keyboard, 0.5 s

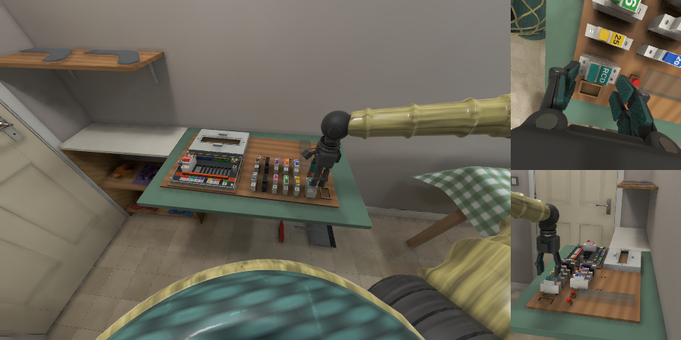R 244 506 453, 0 100 0, 14 0 99, 60. Base. Head -12 46. Camera 627, 0 72 69, 100 0 0

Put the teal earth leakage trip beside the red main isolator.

> d2 f6 w1
